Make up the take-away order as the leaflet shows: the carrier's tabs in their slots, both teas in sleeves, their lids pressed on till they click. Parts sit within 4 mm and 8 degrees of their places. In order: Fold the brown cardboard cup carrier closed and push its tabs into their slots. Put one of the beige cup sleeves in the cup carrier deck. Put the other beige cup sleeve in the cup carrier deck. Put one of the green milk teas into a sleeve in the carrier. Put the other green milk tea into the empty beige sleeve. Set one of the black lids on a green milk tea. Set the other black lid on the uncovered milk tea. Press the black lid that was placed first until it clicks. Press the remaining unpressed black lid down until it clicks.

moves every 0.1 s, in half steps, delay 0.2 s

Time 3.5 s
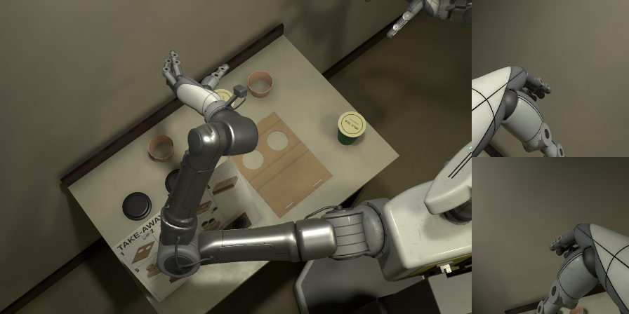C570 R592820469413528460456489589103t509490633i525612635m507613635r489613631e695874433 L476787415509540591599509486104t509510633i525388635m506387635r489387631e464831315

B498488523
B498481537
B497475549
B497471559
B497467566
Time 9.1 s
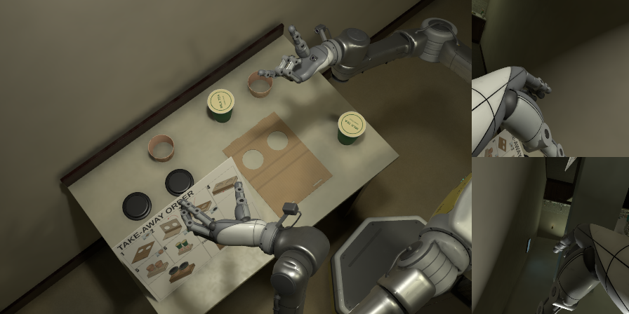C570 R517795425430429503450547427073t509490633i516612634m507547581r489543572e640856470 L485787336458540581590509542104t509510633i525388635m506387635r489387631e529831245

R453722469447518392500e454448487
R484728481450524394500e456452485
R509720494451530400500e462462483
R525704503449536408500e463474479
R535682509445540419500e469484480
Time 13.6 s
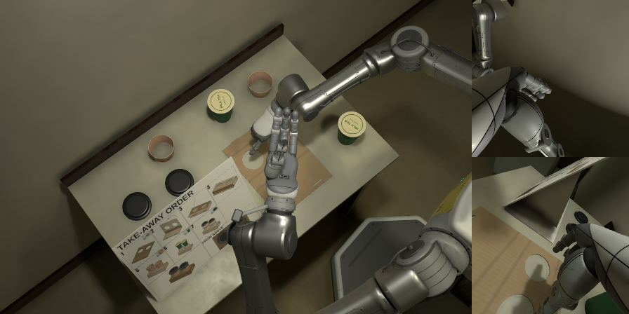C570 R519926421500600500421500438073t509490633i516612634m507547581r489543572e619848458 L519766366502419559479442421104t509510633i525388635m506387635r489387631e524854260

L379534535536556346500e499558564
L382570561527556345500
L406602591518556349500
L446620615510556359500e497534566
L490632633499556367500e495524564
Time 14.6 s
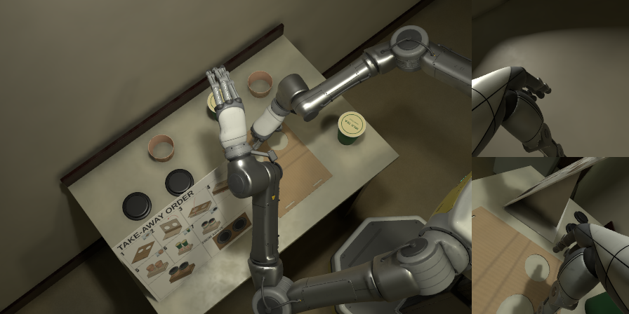C570 R519926422500600500421500438073t509490633i516612634m507547581r489543572e619848458 L489816412468541585507591458104t509510633i525388635m506387635r489387631e522872290

L534620536452506408500
L539608519453500418500
L540596506451498428500
L540586498451496439500
L537574492455496452500
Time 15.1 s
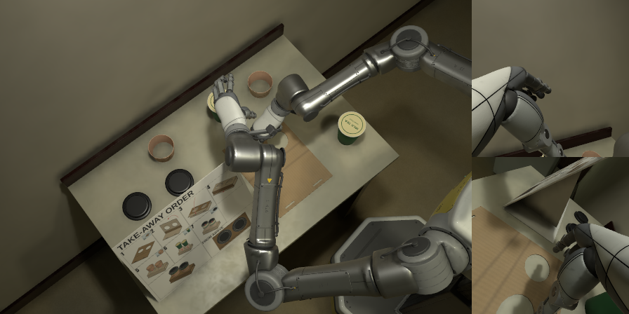C570 R519926421500600500421500438073t509490633i516612634m507547581r489543572e619848458 L501852423529575559563532429104t509510633i525388635m506387635r489387631e518866298

L533560489462496463500
L526548488470496472500
L520536490475496479500
L517522492483498485500
L511510496491500494500
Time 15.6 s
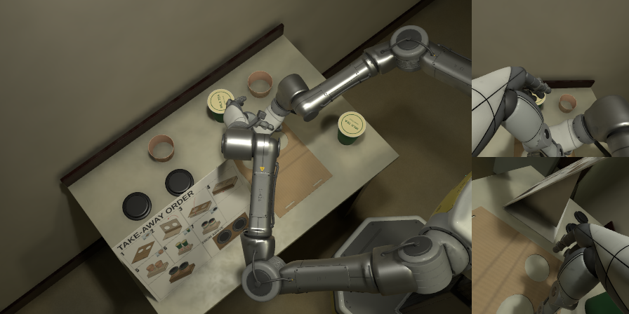C570 R519926421500600500421500438073t509490633i516612634m507547581r489543572e619848458 L510870420558574534568479430104t509510633i525388635m506387635r489387631e515862303

hold
L504498499498500500500
hold
hold
hold
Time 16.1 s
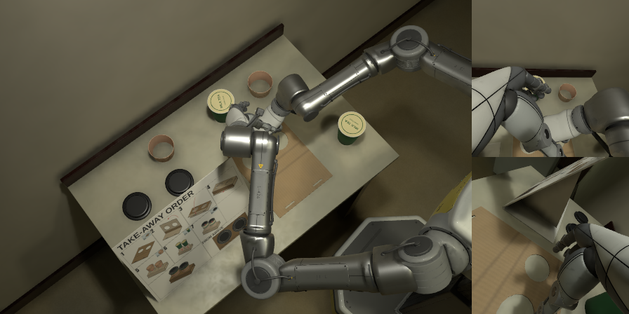C570 R519926421500600500421500438073t509490633i516612634m507547581r489543572e619848458 L512873419562573529567470432104t509510633i525388635m506387635r489387631e515861304

hold
hold
L506496501
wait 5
R504518499t501503501i500493502 L499518496t500499500i500501500m500501500r500501500
R506540499t501507501i500490502 L494542491t501495501i500505501m500505500r500505500
R506544499t502510501i500488501 L489558488t501492500i500508500m500508500r500508500
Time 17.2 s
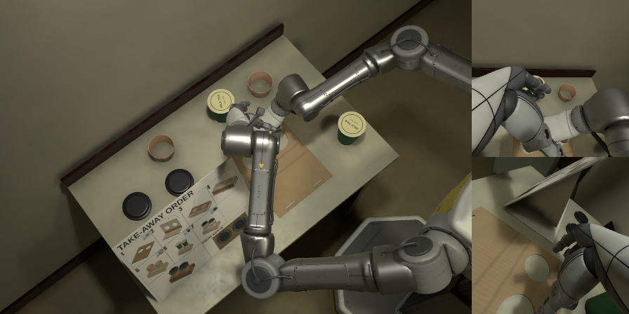C570 R519926422500600500421500438073t509490633i516612634m507547581r489543572e619848458 L512873419562573529567471432104t509510633i525388635m506387635r489387631e515861304

R504536501t502510500i500489500 L487560488t501491500i500509500m500510500r500510500
R504520499500500500500t502509499i500490496 L492554489t502491500i500509500m500510500r500510500
Rt502509497i500490493 L496540493t502490500i500509500m500511500r500510500
Rt502509494i500491490 L499520496t502490500i500510500m500511500r500510500
R504498501t502509492i499496495 Lt502489500i500511500m500511500r500511500
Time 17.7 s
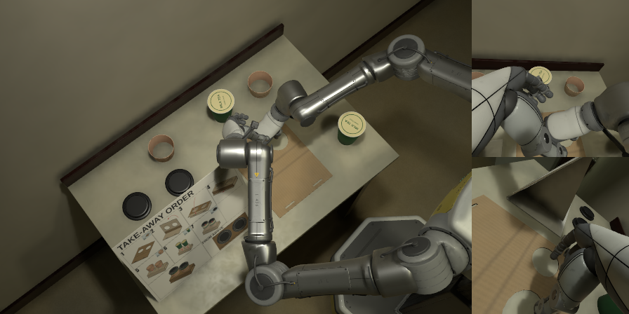C570 R519936421500600500422500438048t511505634i517592633m507547581r489543572e619855455 L509888416562573529567470432080t511497634i525401636m506401635r489400631e518867300

Rt501505495i500496495 Lt502490500i500510500m500506500r500510500
Rt501504495 Lt501486499i500507499m500504499r500506500
Rt501503496 Lt500501500i500501500m500501500r500501500
Rt501503498i500499500 Lt500502500i500501500m500503500r500501500
R504514499t500509502i501490498m500500498r500501498 Lt500492499i500506500
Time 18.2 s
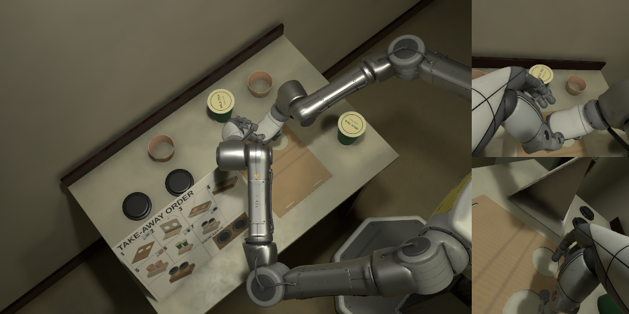C570 R519936422500600500422500438032t514517624i517583623m507547581r489543572e619855455 L509890416562573529567471432048t514479633i525416635m506413635r489415631e519869300

R502536500500498500500t500500501i499500500m499500500r500500499 Lt503469493i499517497m500508498
R502546498t500498499i500503500 Lt500501500i500499500m500501500
R502540498t500497498m500500501r500500501 Lt498512502
R504530499 Lt497517503
R504520499e490510482
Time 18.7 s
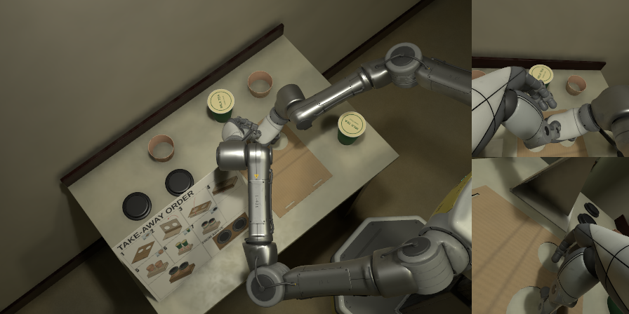C570 R519944421501600500422500437029t514519623i517582623m506547580r489543571e618859451 L509890416562573529567471432034t515471632i524422635m506418634r489415631e519868300

R504510499
R504502499
Ri499501501
hold
Rt500502500i499500501
Rt501505500i500497501
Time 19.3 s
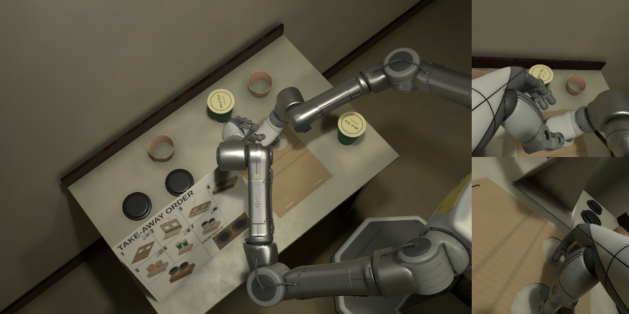C570 R519948421500600500422500437030t514518622i517582623m507547580r489544572e617862449 L509890416562573529567471432049t513482634i525417635m506416635r489415631e519868300

R504504499i501496500
Rt501504500i501495500
Rt500503500
R506502501t500504501i500496501
Ri500496501
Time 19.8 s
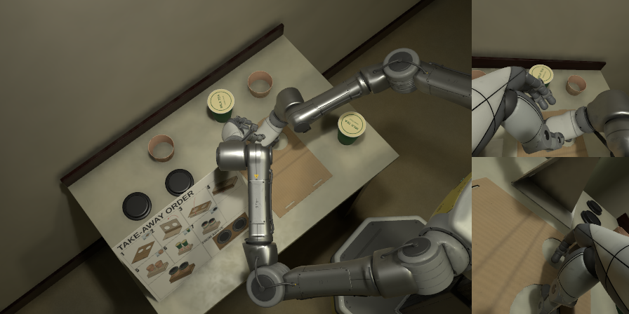C570 R519948421500600500422500437024t515523622i517579623m507547580r489544572e617862448 L509890416562573529567471432049t513482634i525417635m506416635r489415631e519868300

Rt500504500i500496501
Rt501505500i501495500
Rt501505500i501495500
Rt501505500
Rt500503499i500497499
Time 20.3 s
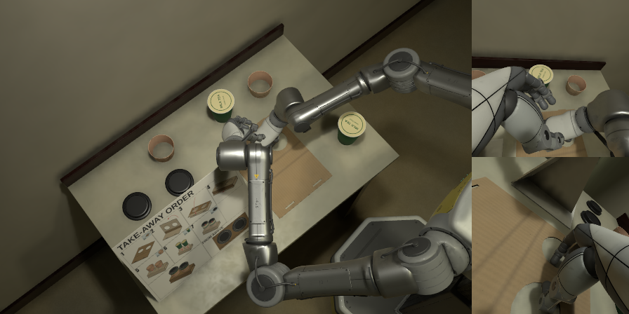C570 R518948421500600500422500437017t516528622i517575623m507547580r489544572e617862448 L509890416562573529567471432049t513482634i525417635m506416635r489415631e519868300

Rt500505498i500495498m500500498r500500498
R506500501502500500500m500500497r500500497
R508492500t500505499i501495499m500500497r500500497
R508484498505500503500t500505499m500500497r500501497
R507474496507500505500
R516462497509498506500t501506499i501494499m500500498 L508498500
R525452493510496510500t501507498i501493498m500500498r500500499 L515498501
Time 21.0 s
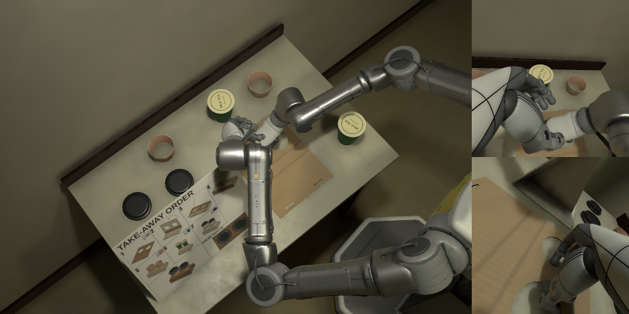C570 R519947421499600501422500437016t516528622i518574623m507547577r489544568e618861450 L508890416562573529567470432049t513482634i525417635m506416635r489415631e519868300

R538442488515496513500t501508498i501492498m500500498r500500498 L526498505
R551432481517494515500t501509497i501491497m500500498 L535498509
R562426475520492518500t501510498i501490497r500500498 L541498510
R570426471520490518500t501511497m500500498 L540498508
R565432470518492517500t501512497i502489496r500501498 L532498508
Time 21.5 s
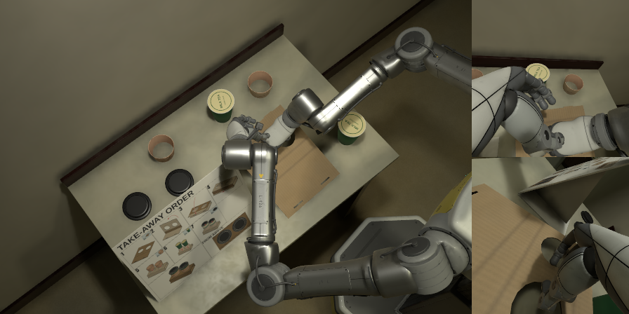C570 R528931419487598516425500434016t516529622i518574624m507547573r489545565e630854465 L514890417562573529567471432049t513482634i525417635m506416635r489415631e520870300

R556444472515494515500t501513496i502487495m500501498 L524498505
R544458477513496512500t501513496i502486495 L513500503
R533468481510498510500t501514496m500501498r500500499
R525476485510498508500t501515495i502485494
R520480486507498507500t501516495i503484493r500501498
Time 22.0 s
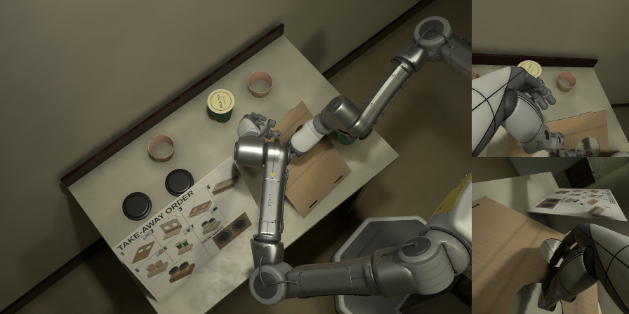C570 R541915412471591529428500430016t516529623i517574624m507548571r489546563e641857471 L520890418562573529567471432049t513482634i525417635m506416635r489415631e521872301

R513486491t501516495m500500499
R507494496t501516495
Rt501516495m500500499
Rt501516495m500500499 L504498499
Rt501516495
